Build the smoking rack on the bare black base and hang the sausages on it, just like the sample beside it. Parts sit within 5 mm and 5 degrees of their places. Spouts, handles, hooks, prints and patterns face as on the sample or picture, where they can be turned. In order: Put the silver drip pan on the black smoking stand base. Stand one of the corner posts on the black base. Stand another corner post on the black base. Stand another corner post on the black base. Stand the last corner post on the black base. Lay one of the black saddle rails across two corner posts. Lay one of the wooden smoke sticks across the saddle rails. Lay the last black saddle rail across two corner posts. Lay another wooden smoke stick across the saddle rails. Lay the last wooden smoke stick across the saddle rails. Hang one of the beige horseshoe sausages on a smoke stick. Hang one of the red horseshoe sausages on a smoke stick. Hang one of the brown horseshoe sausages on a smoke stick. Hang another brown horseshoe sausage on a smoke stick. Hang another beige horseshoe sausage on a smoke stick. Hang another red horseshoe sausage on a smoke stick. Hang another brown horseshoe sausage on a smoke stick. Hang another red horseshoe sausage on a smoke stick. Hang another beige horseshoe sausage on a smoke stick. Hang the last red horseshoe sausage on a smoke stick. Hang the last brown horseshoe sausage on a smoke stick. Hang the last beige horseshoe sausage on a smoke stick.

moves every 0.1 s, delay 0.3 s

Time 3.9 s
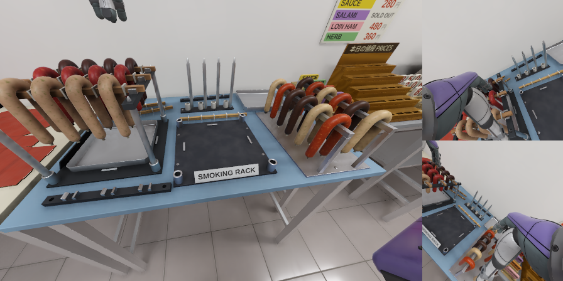C540 R572483312500600500462500593096t515488623i521606624m504606625r487607622e612483243 L465496319500600500538500408096t515512623i521394624m504394625r487393622e423486256

hold
R500498500 L500498500
R500494499e503498504 L500493499e501494499
R501488498e505493506 L501487499e501488498
R501483499e505487505 L501482499e502482497
R500478499e503482504 L500478499e503479496
R500473500501500500500e500478503 L500474500e504476495
R500473500e499477502 L500473500501500500500e505476496
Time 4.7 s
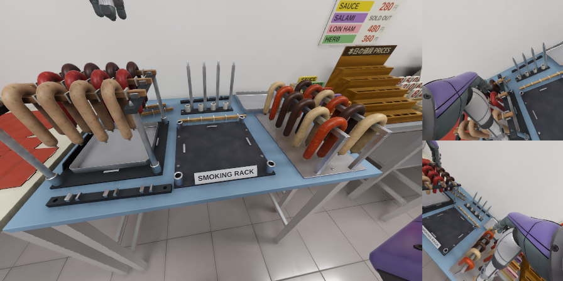C540 R571483313500600500462500593096t515488623i521606624m504606625r487607622e613485245 L465495320500600500538500408096t515512623i521394624m504394625r487393622e424487256

R500477500e500479502 L500476500e504478496
R500482500e501481501 L500481500e502481497
R500481500e501481501 L500481500e502480497
R500480500e500480501 L500480500e503480497
R500480500e500480501 L500480500e503481498
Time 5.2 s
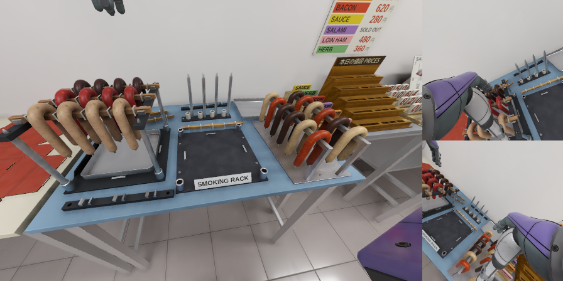C540 R570481315500600501462499592096t515488623i521606624m504606625r487607622e612485249 L464493322500600501538501408096t515512623i521394624m504394625r487393622e425486257

R500479500e500479500 L500480500e503480498
R500479500e500479500 L500479500e503479497
R500479500e500480501 L500479500e503479497
R500480500e500480501 L500480500e503480498
R500481501e500480500 L500481501e502481498
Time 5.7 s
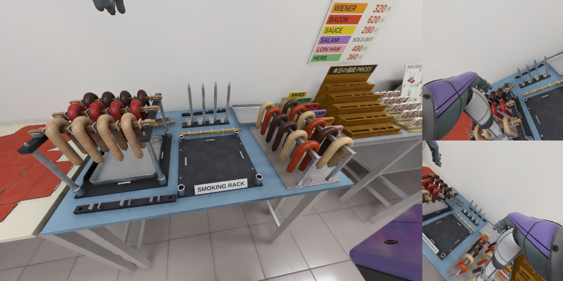C540 R570481317500600501462499593096t515488623i521606624m504606625r487607622e611484252 L463493324500600501538501408096t515512623i521394624m504394625r487393622e425485257

R500480501e500480500 L500480501e503480497
R500480500e500480500 L500480500e503480497
R500481500e501481501 L500481500e502480497
R500481500e501480501 L500481500e502480498
R499483501e502481501 L500484501e501481498
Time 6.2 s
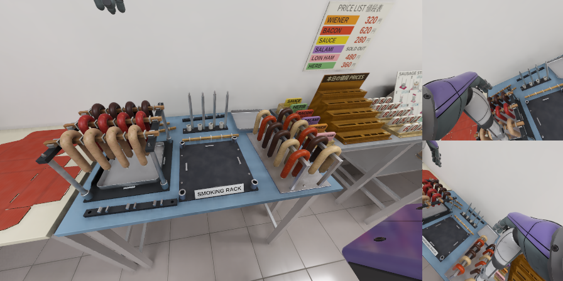C540 R569480320500600501462499592096t515488623i521606624m504606625r487607622e610485254 L462493327500600501538501408096t515512623i521394624m504394625r487393622e426486258

R499489502499500500500e504485501 L499490501e499485498
R499496502e503493502 L499496501499500500500e499492499
L499500501
L500501501
hold
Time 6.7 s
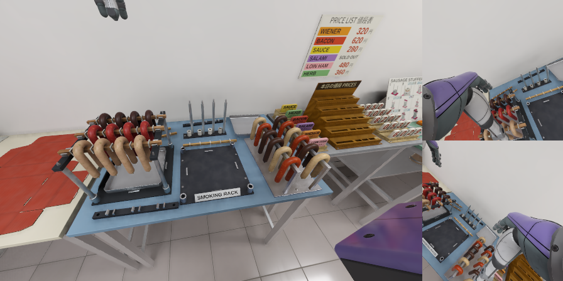C540 R567483323500600500462500592096t515488623i521606624m504606625r487607622e610486257 L460495330500600501538501408096t515512623i521394624m504394625r487393622e425486260

hold
hold
hold
Ri501500500r500489501
Ri502500500m501500500r500458494
Ri502500500m502500500r502437467
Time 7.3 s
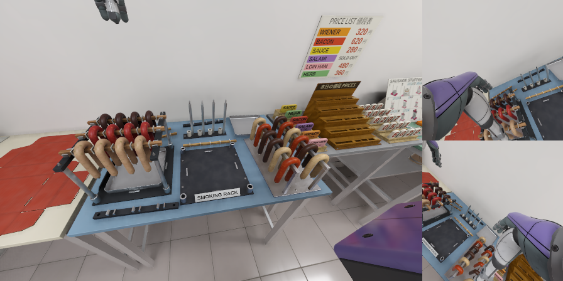C540 R567483323500600500462500592096t515488623i521606624m504606625r487607622e610486258 L460496330500600500538500407096t515512623i521394624m504394625r487393622e425486260

Rm502500500r503450448
Rr502479458
Rr501496480
Rr500499493
Rr500500495
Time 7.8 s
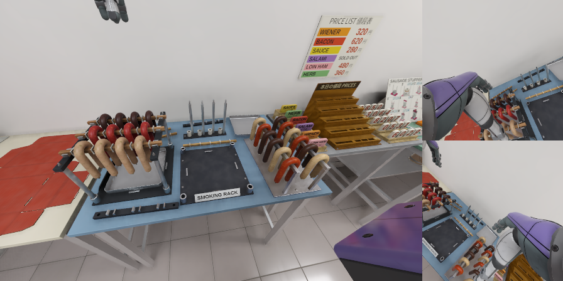C540 R567483323500600500462500593096t515488623i523606624m506606625r490540580e610485258 L460496330500600500538500407096t515512623i521394624m504394625r487393622e425486260

R501500501r500501496
R505502502500500501500
R511504504500501503500
R517507507500501505500e508512500
R523511511500501506500e510516500
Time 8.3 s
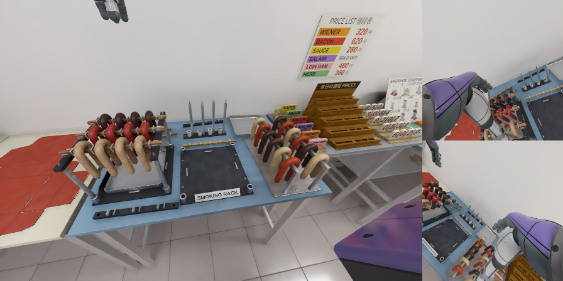C540 R567483323500600500462500592096t515488623i523606624m506606625r490540567e610485258 L460496330500600500538500407096t515512623i521394624m504394625r487393622e425486260

R528516514501501507500e513522501
R531521517500501508500e514526503
R533527520500501509500e513529506
R532535525500500510500e513535510
R527542528499498510500e510538514
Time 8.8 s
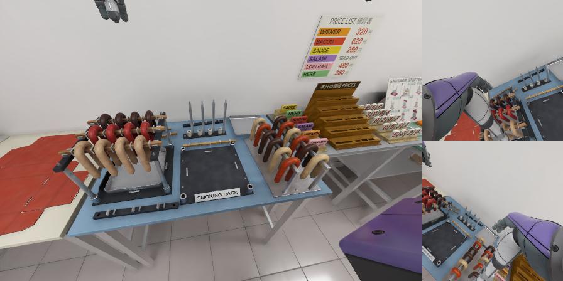C540 R577488328490600501464496593096t515488623i523606624m506606625r490540566e615493259 L460496330500600500538500407096t515512623i521394624m504394625r487393622e425486260

R520548531499496509500e507539518
R511553535499495508500e503539522
R499555538499493507500e498538527
R486557541499491505500e492537534
R473554542500489503500e486534537
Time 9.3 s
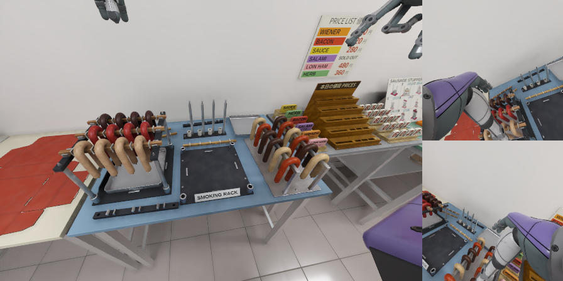C540 R591511343471596498462490592096t515488623i523606624m506606625r490540566e621512265 L460496330500600500538500407096t515512623i521394624m504394625r487393622e425486260

R462549541501488501500e480527539 Le500499500
R450545540502486498500e476519540
R443535536504484495500e471512540
R438528533506483492500e467505540
R437520530507484490500e465497537
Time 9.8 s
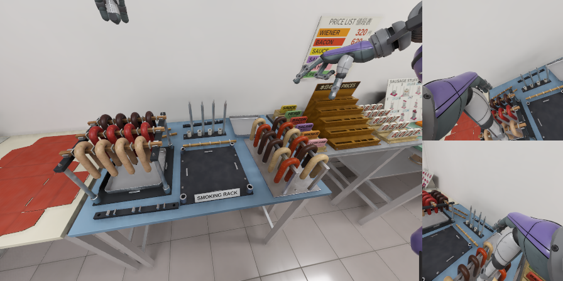C540 R578540365465593491445487583096t515488623i523606624m506606625r490540566e615532283 L460496330500600500538500408096t515512623i521394624m504394625r487393622e425486260

R440512526508485489500e464491533
R442506522510485488500e464486530
R448500518511485487500e466481524
R454496515511487486500e467480520
R462492513511489486500e471479514
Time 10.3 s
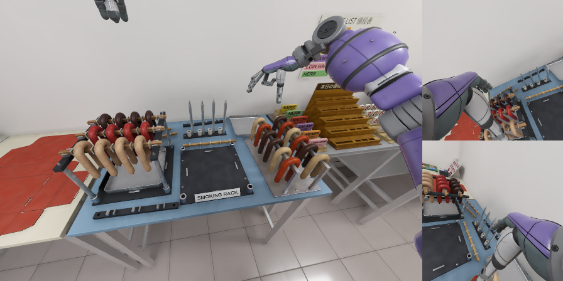C540 R549551380481598493423490563096t515488623i523606624m506606625r490540566e596532304 L460496330500600500538500407096t515512623i521394624m504394625r487393622e425486260

R468490511511490487500e473480512
R474488510510491488500e477481507
R480488508509494490500e481484506
R486490506507496492500e487487503 Le500500500
R490492504505496494500e490488500
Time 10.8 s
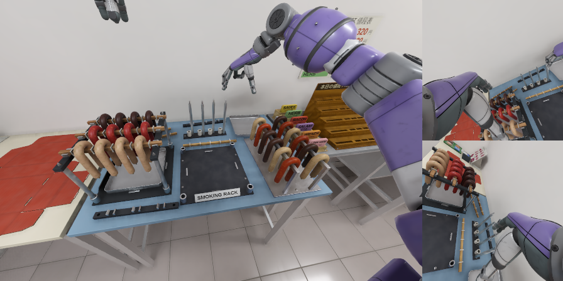C540 R525548389508599513409502540096t515488623i523606624m506606625r490540566e579522313 L460496330500600500538500407096t515512623i521394624m504394625r487393622e425486260

R494495502503498497500e495494500
R497497501502499499500
hold
hold
hold
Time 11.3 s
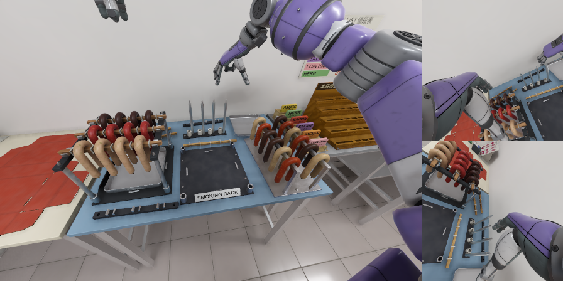C540 R520543392518595524407509535096t515488623i523606624m506606625r490540566e572515315 L460495330500600500538500407096t515512623i521394624m504394625r487393622e426486260

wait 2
Li501500500m501500500r500516501
Li502500500r500543492
Li502500500m502500500r502562465
Lr503547448
hold
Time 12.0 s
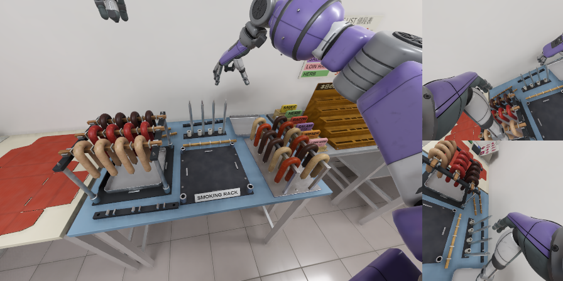C540 R519543392518595524407509535096t515488623i523606624m506606625r490540566e572515315 L460496330500600500538500407096t515512623i522395624m504394625r487404623e426486260

hold
Lr500501494
Lr500499496
L501500500
L503502501500500498500r500499498
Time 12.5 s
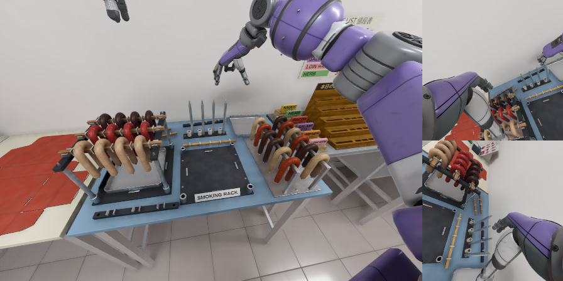C540 R520543392518595524407509535096t515488623i523606624m506606625r490540566e572515315 L460496330500600500538500407096t515512623i523394624m506394625r490461570e426486260

L507504503501500495500
L511506505501499492500e498500499
L516507506501499489500e499499499
L521508507501498486500e499501500
L525510508501497482500e498503502
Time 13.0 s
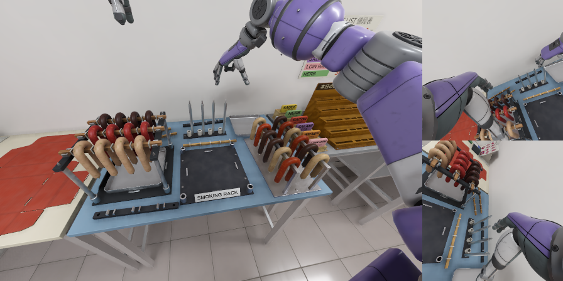C540 R520543392518595524407509535096t515488623i523606624m506606625r490540566e572515315 L462496331503600501538499407096t515512623i523394624m506394625r490460566e425487260

L529510508500497479500e498503501
L532511508499496476500e498504502
L535509508497493472500e497505502
L537507507495491468500e497504502
R500501500 L537505507492489465500e497505502
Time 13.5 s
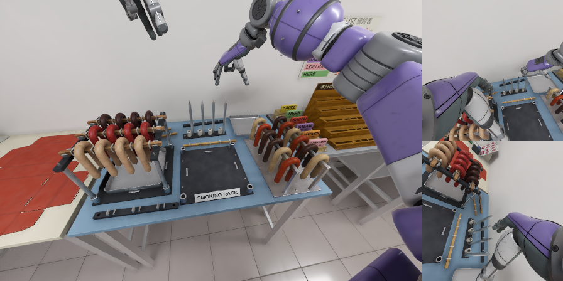C540 R520543392518595524407509535096t515488623i523606624m506606625r490540566e572515315 L477502335535594503540488409096t515512623i523394624m506394625r490460566e425487261

L536502508489487462500e496506501
L535497509486485458500e496506502
L531495511482482455500e495507502
L524492514478479453500e495507502
L515491519474477452500e495508502
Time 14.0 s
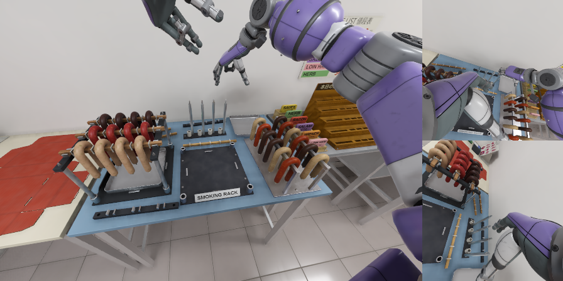C540 R519543392518595524407509535096t515488623i523606624m506606625r490540566e572515315 L499503340583556505538450422096t515512623i523394624m506394625r490460566e424490262

L506491525470475449500e495508502
L495494530468473448500e495508502
L483499535465471446500e495508502
L471508539463469445500e495508501
L467516534461471444500e496508502
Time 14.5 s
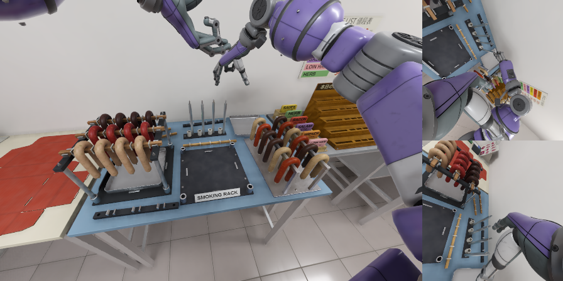C540 R519543392518595524407509535096t515488623i523606624m506606625r490540566e572515315 L508496351590480538494406465096t515512623i523394624m506394625r490460566e422494263

L471527526458474444500
L473539520455475443500
L476533516463475448500
L480494516485473467500e507501505
L485454513504473492500e517489505
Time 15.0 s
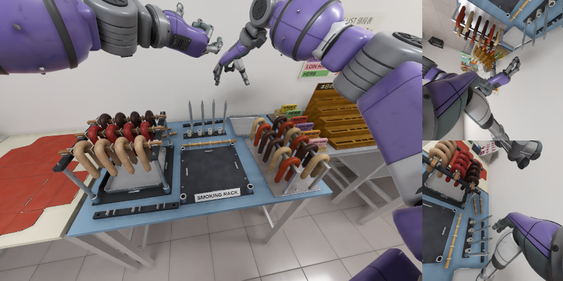C540 R520543392518595524407509535096t515488623i523606624m506606625r490540566e572515315 L492502369526466590421439499096t515512623i523394624m506394625r490460566e420498264

L487445506506473504500e521486505
L488461501497475506500e522489506
L491481499488480502500e523491507
L495501498481485496500e522494507
L499514495476489492500e521497507
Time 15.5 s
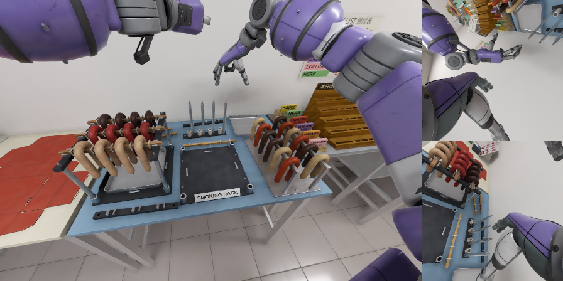C540 R519543392518595524407509535096t515488623i523606624m506606625r490540566e572515315 L478494376463488592410480462096t515512623i523394624m506394625r490460566e424498267

L505520491474493491500
L512522486473496491500
L518521481474500491500
L522521477474503491500
L522520475475505491500e515498504
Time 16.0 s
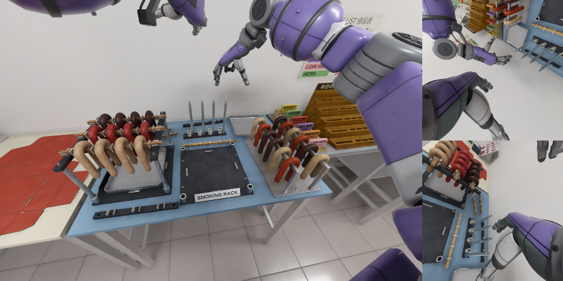C540 R520543392518595524407509535096t515488623i523606624m506606625r490540566e572515315 L477500373445527579417470453096t515512623i523394624m506394625r490460566e436495271

L506527483478496486500e504503502
L484536494482484482500e491512504
L472543501484478480500e484518505
L474539500486478482500
L478536498487479485500
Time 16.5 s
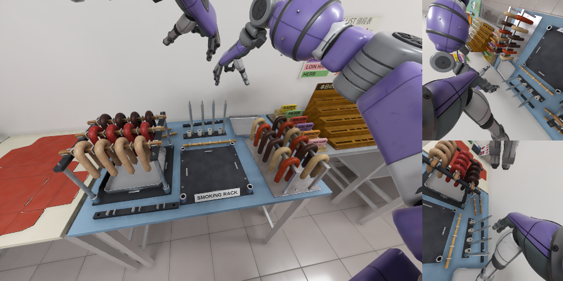C540 R519543392518595524407509535096t515488623i523606624m506606625r490540566e571515315 L484515362455569556411471464096t515512623i523394624m506394625r490460566e442495273

L483530497489481488500
L485527497491484490500
L487523497492486491500e491507500
L489518498493489493500
L493513498495492495500
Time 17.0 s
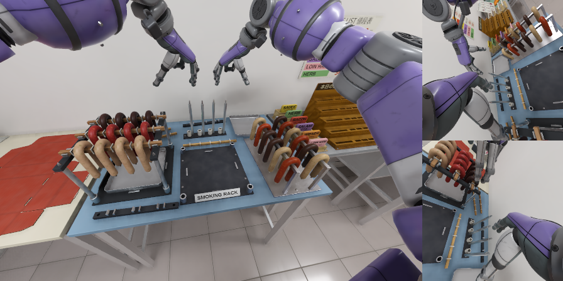C540 R520543392518595524407509535096t515488623i523606624m506606625r490540566e572515315 L473535360463590521424484437096t515512623i523394624m506394625r490460566e435504275

L496510498496494496500
L497505499
hold
hold
hold
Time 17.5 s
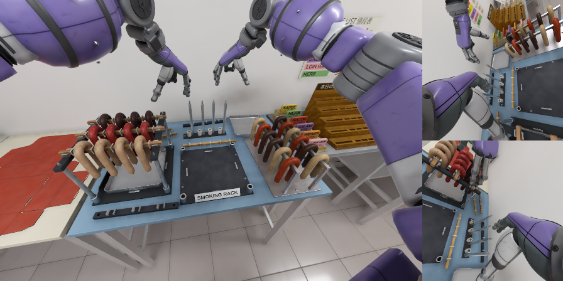C540 R519543392518595524407509535096t515488623i523606624m506606625r490540566e572515315 L469543358471596506434485426096t515512623i523394624m506394625r490460566e432508275

hold
B501498500
B501494500
B502490501
B503486501
B505483501
B505479501
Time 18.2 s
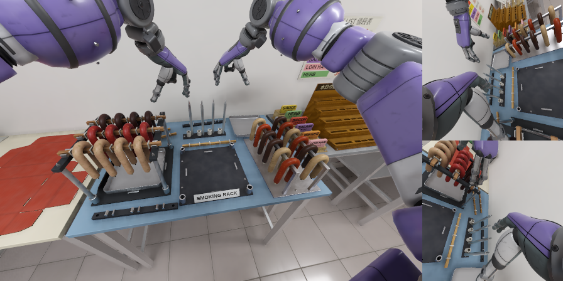C540 R520543392518595524407509535096t515488623i523606624m506606625r490540566e572515315 L469543358471596506434485426096t515512623i523394624m506394625r490460566e431508275

B506477501
B507474501
B507471501
B507468502
B508467502
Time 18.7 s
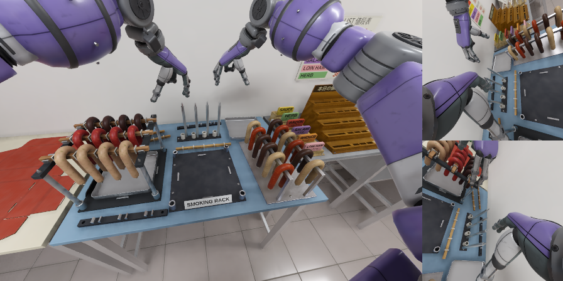C540 R520543392518595524407509535096t515488623i523606624m506606625r490540566e571515314 L469543358471596506434485427096t515512623i523394624m506394625r490460566e430508274

B509465502
B509463502
B509462502
B510461502
B510461502
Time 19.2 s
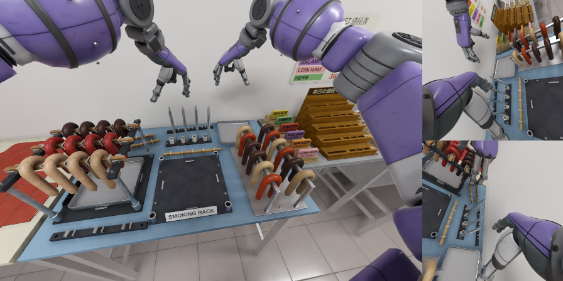C540 R519543392518595524407509535096t515488623i523606624m506606625r490540566e570515314 L469543358471596506434485426096t515512623i523394624m506394625r490460566e430508274

B510461502
B510461502
B509462502
B509463502
B509465502
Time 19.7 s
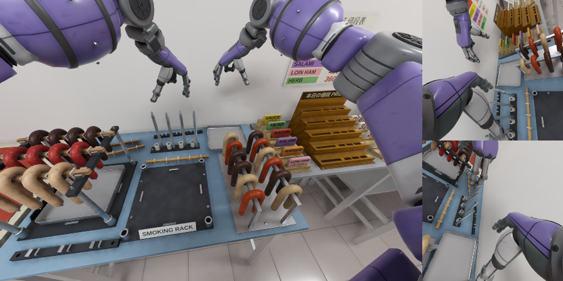C540 R520543392518595524407509535096t515488623i523606624m506606625r490540566e572515315 L469543358471596506434485427096t515512623i523394624m506394625r490460566e431508275

B508466502
B508468501
B507471501
B506474501
B506476502
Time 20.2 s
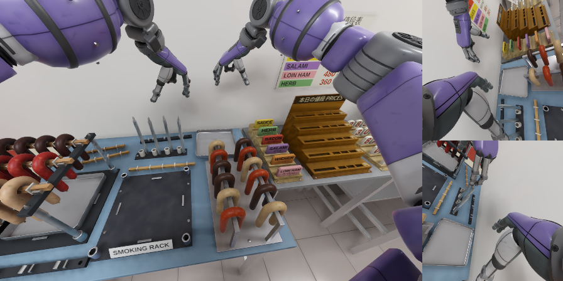C540 R519543392518595524407509535096t515488623i523606624m506606625r490540566e570515314 L469543358471596506434485426096t515512623i523394624m506394625r490460566e430508274

B505480501
B504483501
B503486501
B503489501
B502494500
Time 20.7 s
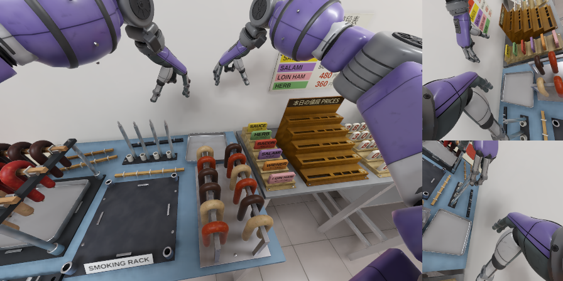C540 R519543392518595524407509535096t515488623i523606624m506606625r490540566e571515315 L468543358471596506434485426096t515512623i523394624m506394625r490460566e431508275

hold
hold
hold
hold
hold
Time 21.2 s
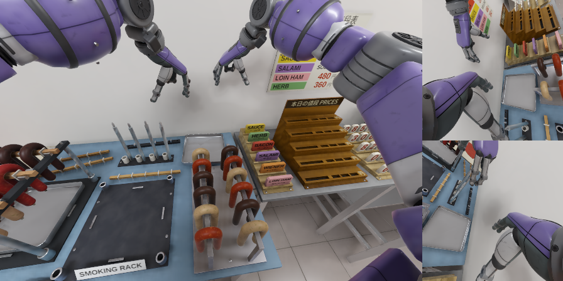C540 R519543392518595524407509535096t515488623i523606624m506606625r490540566e572515315 L468543358471596506434485426096t515512623i523394624m506394625r490460566e431508275

hold
hold
R499514500501498500500t500502501i500495501m500498500 L499514500500504501500t500498501i500505501m500502500
R499529500501495499500t500507501i500489501m500492500 L498529501501509502500t500493501i500511501m500508500
R499542500501493498500t500511501i501486501m500488500 L497542502501513503500t500489501i501514501m500512500
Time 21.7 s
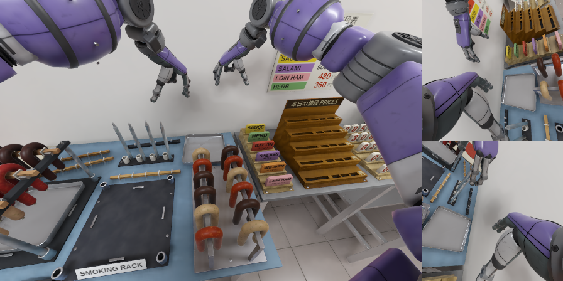C540 R519543392518595524407509535096t515488623i523606624m506606625r490540566e572515315 L469543358471596506434485426096t515512623i523394624m506394625r490460566e431508275

R498546500502493498500t500513501i501488500m500488500 L497546502502515504500t500487501i501512500m500512500
R498551499503492499500t500512500i500489500m500488500e509522499 L498551501502516504500t500488500i500511500m500512500e491527502
R497551499503491499500t500512500i500489500m500488500e506521499 L499550501502516504500t500488500i500511500m500512500e494525501
R498550500503492499500t500512500i500488500m500488500e503521500 L500548501502516504500t500488500i500512500m500512500e496526500
R498552500502492499500t500512500i500488500m500488500e501522500 L500551502503517504500t500488500i500512500m500512500e498529500
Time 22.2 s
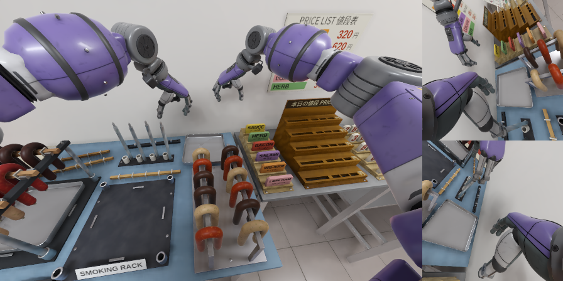C540 R519562392518594529404510525075t515501625i524589626m506593625r490540566e575523315 L467562359468594515421483441075t515499625i524411626m506407625r490460566e427517275

R498552499502492499500t500511500i500488500m500488500 L499551502503517503500t500489500i500512500m500512500e499531500
R498550499503492499500t500509500i500487500m500488500 L499550502503516503500t500491500i500513500m500512500e501530499
R498551499503491499500t500509500i500494500m500488500 L499551501503515503500t500491500i500506500m500512500e504531500
R498548500503492499500t500510500i500495500m500495500 L500549501503513502500t500490500i500505500m500505500e506530499
R499542500502494499500t500504500m500495500 L500543501502510501500t500496500m500505500e507525499
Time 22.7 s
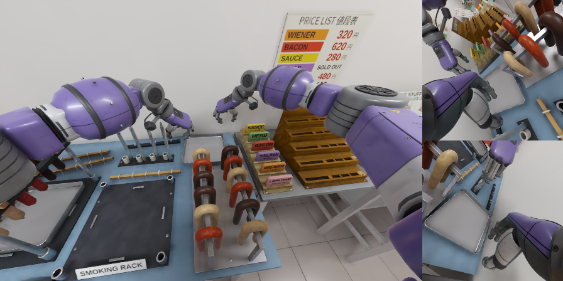C540 R517589392515592536401512511038t515519625i524570626m506574625r490540566e576534315 L467589360469591529408479467038t515481625i524430626m506426625r490460566e425532276

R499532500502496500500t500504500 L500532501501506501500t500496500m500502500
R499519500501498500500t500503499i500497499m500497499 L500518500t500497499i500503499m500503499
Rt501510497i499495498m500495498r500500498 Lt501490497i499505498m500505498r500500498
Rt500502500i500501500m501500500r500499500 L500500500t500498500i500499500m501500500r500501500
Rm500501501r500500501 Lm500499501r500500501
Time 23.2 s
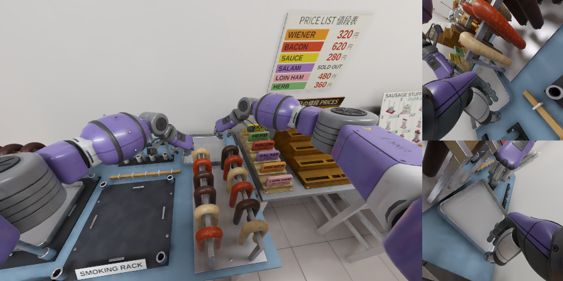C540 R517610392512591541401513500021t515527625i524563626m506564626r490540566e573546315 L467610361472589537404477483021t515473625i524437626m506436626r490460566e429546276

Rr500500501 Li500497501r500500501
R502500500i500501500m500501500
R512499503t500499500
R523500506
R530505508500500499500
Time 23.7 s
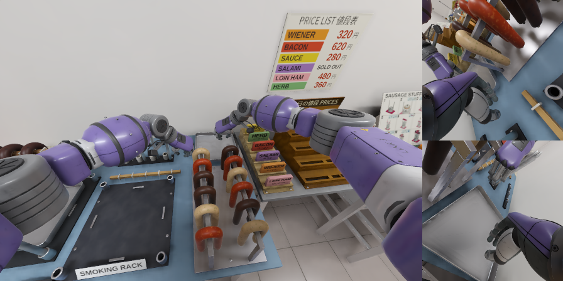C540 R516612392511590541401513500017t515531624i524563625m506563625r490540566e572547315 L467611361472588537404476483017t515469624i524437625m506437625r490460566e429547276

R529510509
R518513506500500499500
R508516502
R502515501
R500514500500500499500
